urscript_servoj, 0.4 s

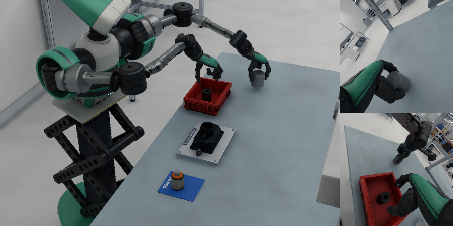R joints 105 -16 -88 81 -111 64 -133, 363 311 119, 0 0 -100, 56 83 0, 62, tips 15 8 124, 24 85 126, 6 86 126, -10 40 61, -21 39 56. L joints 135 89 -129 103 54 -75 74, 484 542 60, -1 0 -100, -58 -82 0, 50, tips 16 -14 124, 24 -79 125, 6 -80 126, -10 -43 56, -22 -41 51. Torso joints 218. Base. Camera 1356 -1235 1151, -51 66 -55, 80 60 -2
servoj([1.8242, -0.2762, -1.5288, 1.4074, -1.9292, 1.1252, -2.3288]) # right
rq_move(90) # right
set_thumb([0.015, 0.008, 0.124]) # right
set_index([0.024, 0.085, 0.126]) # right
set_middle([0.006, 0.086, 0.126]) # right
set_ring([-0.010, 0.040, 0.061]) # right
set_little([-0.021, 0.039, 0.056]) # right
servoj([2.3524, 1.5573, -2.2546, 1.7982, 0.9452, -1.3048, 1.2922]) # left
rq_move(122) # left
set_thumb([0.016, -0.014, 0.124]) # left
set_index([0.024, -0.079, 0.125]) # left
set_middle([0.006, -0.080, 0.126]) # left
set_ring([-0.010, -0.043, 0.056]) # left
set_little([-0.022, -0.041, 0.051]) # left
set_torso([0.218])
set_base([0.000, 0.000, 0.0000])

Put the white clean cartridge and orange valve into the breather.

servoj([1.9616, -0.0488, -1.5579, 1.5624, -1.8115, 1.1294, -2.2682]) # right
rq_move(85) # right
set_thumb([0.015, 0.007, 0.124]) # right
set_index([0.024, 0.086, 0.125]) # right
set_middle([0.006, 0.087, 0.126]) # right
set_ring([-0.010, 0.040, 0.065]) # right
set_little([-0.021, 0.039, 0.059]) # right
servoj([2.3568, 1.5603, -2.2512, 1.8004, 0.9460, -1.3098, 1.2883]) # left
rq_move(162) # left
set_thumb([0.019, -0.061, 0.107]) # left
set_index([0.021, -0.054, 0.119]) # left
set_middle([0.006, -0.058, 0.120]) # left
set_ring([-0.010, -0.042, 0.056]) # left
set_little([-0.021, -0.041, 0.051]) # left
set_torso([0.217])
set_base([0.000, 0.000, 0.0001])
